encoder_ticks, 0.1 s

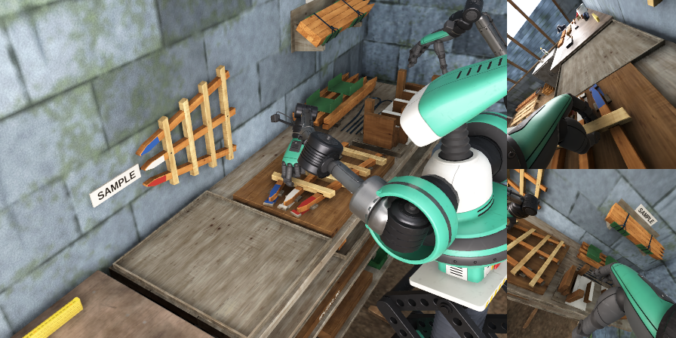R joints 100 88 -32 112 97 -110 24, 357 -399 345, 0 0 -100, 100 0 0, 96, tips 15 -12 123, 21 106 124, 4 106 125, -13 107 122, -28 104 102. L joints 112 -6 -114 47 102 -115 155, 558 38 56, -2 -1 -100, 33 -94 0, 16, tips 14 -32 124, 24 -62 125, 7 -65 125, -10 -43 56, -22 -42 51. Torso joints 194. Base. Camera -322 1020 959, 62 -57 -54, -71 -70 -6
3188,3053,1688,3319,3152,801,2323,96,15,-12,123,21,106,124,4,106,125,-13,107,122,-28,104,102,3323,1975,756,2579,3210,737,3815,16,14,-32,124,24,-62,125,7,-65,125,-10,-43,56,-22,-42,51,194,0,0,2048

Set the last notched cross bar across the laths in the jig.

3188,3051,1687,3319,3150,800,2324,96,15,-12,123,21,106,124,4,106,125,-13,107,122,-28,104,102,3320,1975,750,2586,3204,742,3823,1,21,-62,111,21,-46,119,6,-49,118,-10,-42,56,-21,-41,51,194,0,0,2048
